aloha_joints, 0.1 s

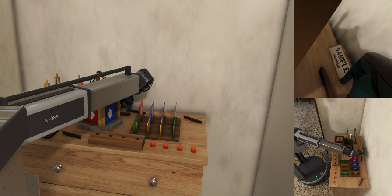R joints 34 89 282 43 -73 -75, 790 -331 991, 12 8 -99, 82 56 14, 18, tips 15 22 122, 15 73 123, 7 36 86, -9 32 78, -18 32 70. Torso joints 693. Base. Camera -509 -372 1492, 94 -5 -33, -4 -100 3
[0.585, 1.545, 0.282, 0.752, -1.281, -1.312, 0.19, 0.015, 0.022, 0.122, 0.015, 0.073, 0.123, 0.007, 0.036, 0.086, -0.009, 0.032, 0.078, -0.018, 0.032, 0.070, 0.693, 0.000, 0.000, 0.000]

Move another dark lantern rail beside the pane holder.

[0.586, 1.534, 0.282, 0.755, -1.273, -1.321, 0.19, 0.015, 0.022, 0.122, 0.015, 0.072, 0.123, 0.006, 0.036, 0.087, -0.009, 0.032, 0.078, -0.018, 0.033, 0.071, 0.693, 0.000, 0.000, 0.000]
